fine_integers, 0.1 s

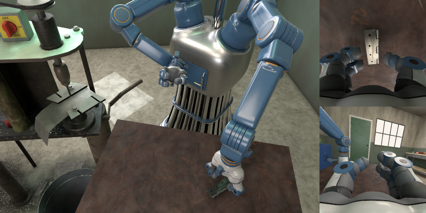R 439 82 209, 78 52 36, 53 -84 6, 14, tips 0 -19 115, 15 18 117, -15 18 117. L 573 408 49, 1 3 -100, 31 95 3, 38, tips 0 31 108, 15 -30 110, -15 -30 110. Camera 1000 496 771, -54 -46 -71, -64 77 0
43896,8185,20874,-14864,-4990,-22095,1445,0,-1917,11546,1532,1787,11743,-1532,1788,11743,57343,40782,4880,4974,30937,521,3787,0,3072,10785,1520,-2975,10973,-1520,-2975,10974

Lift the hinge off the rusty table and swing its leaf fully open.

43796,8200,20935,-14854,-5004,-22090,1448,0,-1973,11584,1532,1765,11773,-1531,1765,11773,57377,40785,4334,4943,30943,507,3835,0,3094,10794,1520,-3004,10986,-1520,-3004,10986
